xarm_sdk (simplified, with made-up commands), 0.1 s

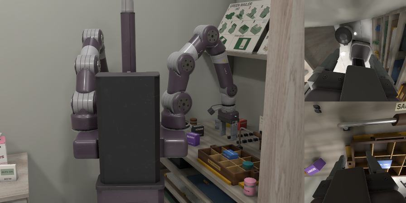R 189 -445 104, 4 -5 -100, -90 -44 -2, 66. L 431 162 133, 0 0 -100, 0 -100 0, 94. Base. Camera -1270 -67 605, 97 -2 -22, -2 -100 -1
right.set_servo_cartesian([188.7, -444.8, 103.5, -179.1, -3.5, -63.9])
right.set_gripper_position(594)
left.set_servo_cartesian([430.6, 162.2, 132.7, -179.9, 0.1, 0.0])
left.set_gripper_position(850)
base.move(0.0, 0.0, 0.0)

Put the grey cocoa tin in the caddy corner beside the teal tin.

right.set_servo_cartesian([251.8, -453.5, 101.4, -177.8, -6.2, -60.5])
left.set_servo_cartesian([430.4, 162.5, 132.7, -180.0, 0.1, 0.0])
base.move(-0.1, 0.1, 0.0)
